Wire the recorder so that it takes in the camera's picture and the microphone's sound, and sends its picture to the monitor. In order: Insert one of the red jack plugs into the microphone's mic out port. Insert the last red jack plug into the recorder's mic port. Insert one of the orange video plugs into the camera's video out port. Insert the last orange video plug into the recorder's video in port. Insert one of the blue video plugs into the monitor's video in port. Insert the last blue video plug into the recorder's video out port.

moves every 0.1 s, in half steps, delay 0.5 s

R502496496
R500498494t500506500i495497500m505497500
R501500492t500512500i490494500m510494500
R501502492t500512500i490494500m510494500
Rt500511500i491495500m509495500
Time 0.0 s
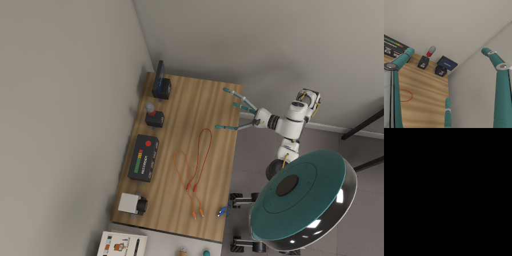C571 R527802378415529545542485589175t500404700i583548700m417548700e630836399

Rt500511500i490495500m510495500
Rt500511500i490495500m510495500
Rt500511500i491495500m509495500
Rt500511500i491494500m509494500
Rt500511500i491494500m509494500
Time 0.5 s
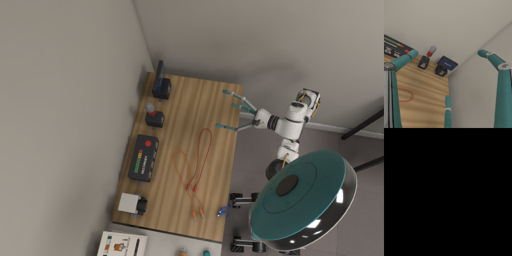C571 R526802377415529545542485589154t500417700i573542700m427542700e630836399

Rt500511500i490494500m510494500
R502492493t500511500i490495500m510494500
R503492492t500511500i490494500m510494500
Rt500511500i490494500m510494500
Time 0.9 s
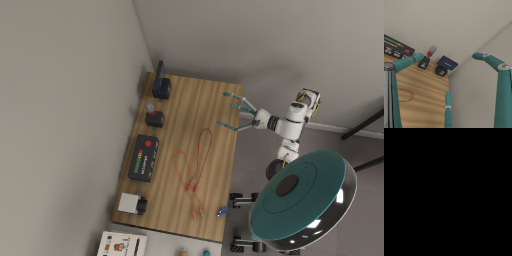C571 R526802377415529545542485590127t500431700i561535700m439535700e630836399

Rt500512500i490494500m510494500
Rt500512500i490494500m510494500
Rt500512500i490494500m511494500
Rt500512500i489494500m511494500
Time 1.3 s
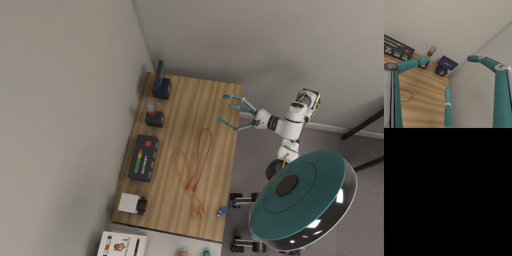C571 R527802377415529545542485589098t500446700i548528700m452528700e630836399

Rt500513500i489494500m511494500
Rt500513500i489494500m511494500
Rt500506500i489494500m511494500
R500496497t500506500i495497500m505497500
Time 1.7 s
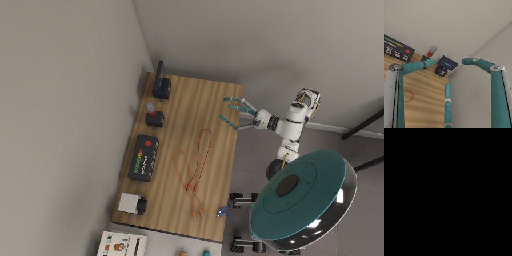C571 R527802377415529545542485590068t500461700i536521700m464520700e630836399

R500498497i495497500m504497500e507506499
Rt500509498i492495497m508495497e513502499
Rt500501500i498499500m502499500e520496498
Rt500499500e527490497
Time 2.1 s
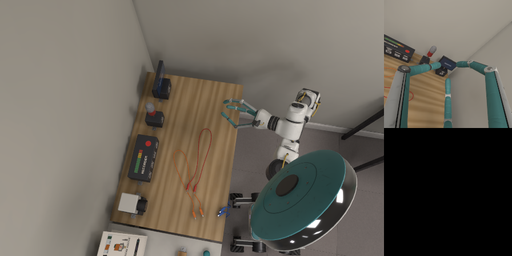C571 R527802377415529545542485590037t500477700i522513700m478513700e630836399

Re534486494
Re539484493
Re540482491
Re537484491
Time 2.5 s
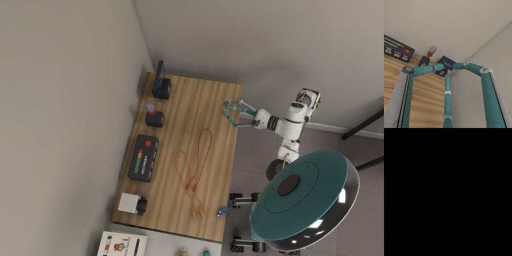C571 R526802377415529545542485589018t500484699i514508698m486508698e631835399

R503496495e535486491
Re529492490
hold
hold
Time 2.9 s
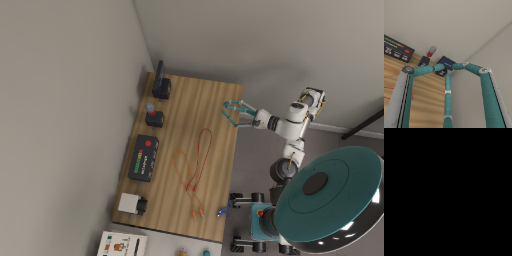C571 R527802377415529545542485589024t500482699i516509700m484509700e636831398

hold
hold
hold
R505490496e520496490
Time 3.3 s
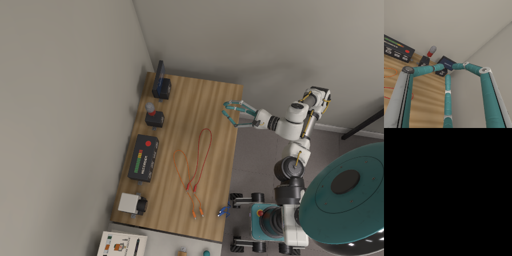C571 R527802377415529545542485589024t500482699i516509700m484509700e640828398

R505478496e538476483
R507462496501500502500e550454478
R509446495e549436480
R506436495500500503500e542426484
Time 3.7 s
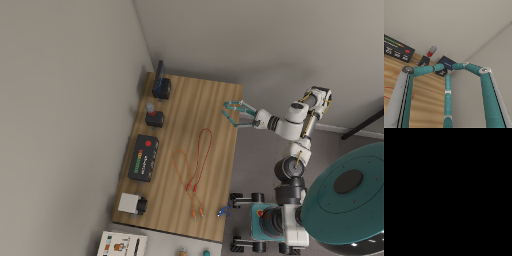C571 R527802377415529545542485590024t500482699i516509700m484509700e640828398

R503440495e533430489
R499448496e527436492
R499452496e524442494
R500452497e523442496
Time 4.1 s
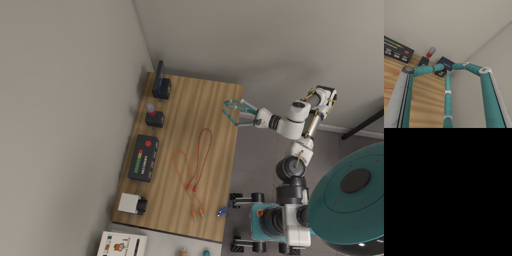C571 R527796377415529545542485589024t500482699i516509700m484509700e646820395

R502448496e522436494
R499446496502500499500e522432494
R499450496e520436493
R496456495e520442493
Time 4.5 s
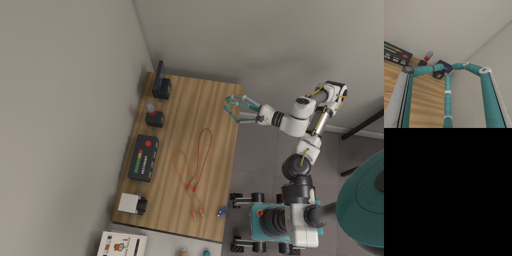C571 R528787377415528545542485589024t500482699i516509700m484509700e649806395

R496462495e525446492
R497476497e526454487
R497488497e526472487
Re516492491
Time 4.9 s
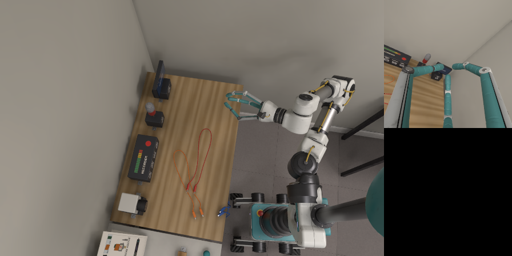C571 R528778377415529545542485589024t500482699i516509700m484509700e652793394

hold
hold
hold
hold
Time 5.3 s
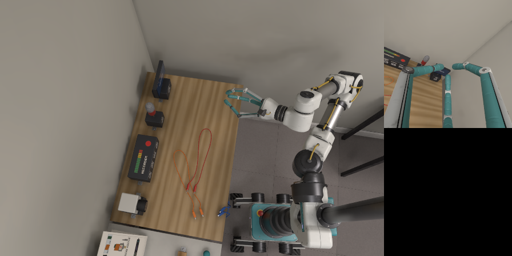C571 R527773377415528545542485589024t500482699i516509700m484509700e655784393

R498498494499498498500
R489506491496496495500
R473522484491490487500
R452544473484482479500
R432566462478474472500
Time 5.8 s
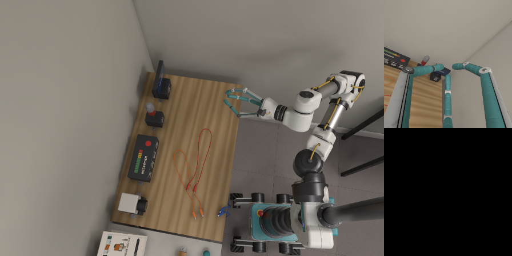C571 R527773377415528545542485589024t500482699i516509700m484509700e655783393

R417590448468468464500e424496535
R408610438460462458500e407502537
R404630425453460453500e393512539
R405648416448458453500e382528535
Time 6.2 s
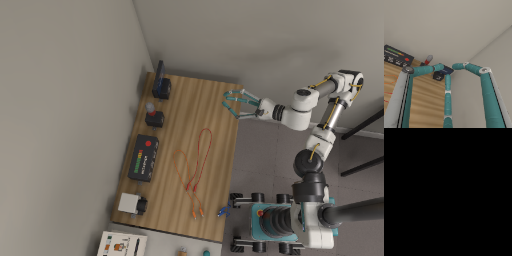C571 R523778375415537538536487592024t500482699i516509700m484509700e650783395

R411662408444460451500e375544530
R421674404441464451500e378556522
R434682404438470451500
R448688405438478454500
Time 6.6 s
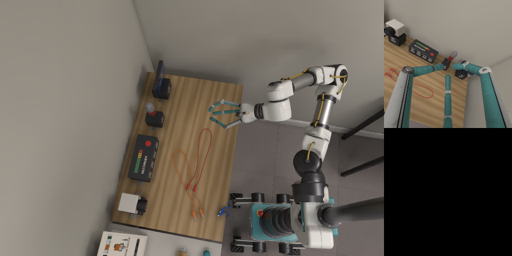C571 R507799362423563509513503599024t500482699i516509700m484509700e632783403

R463686410442484458500
R478682415447490461500
R491670423455496465500
R500654433462500469500e457582482
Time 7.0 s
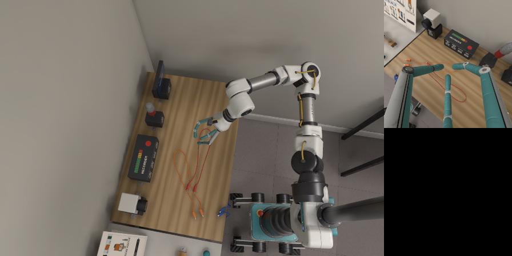C571 R494832343449579466497538593024t500482699i516509700m484509700e608794408

R508628445470502475500
R510598460478504482500
R509564471487502488500
R507532483
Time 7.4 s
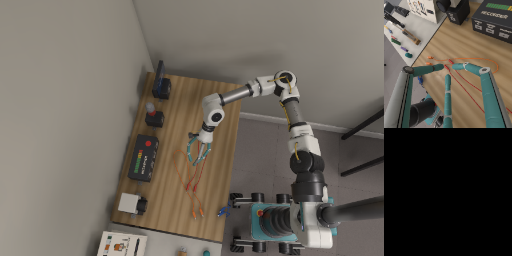C571 R490865326473572436504567574024t500482699i516509700m484509700e592812406

hold
hold
hold
hold
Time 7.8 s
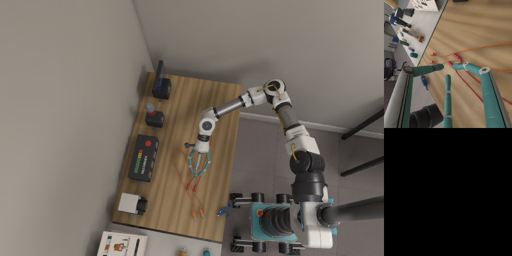C571 R491885317481564426515577562024t500482699i516509700m484509700e588823403

hold
hold
R500498500
hold
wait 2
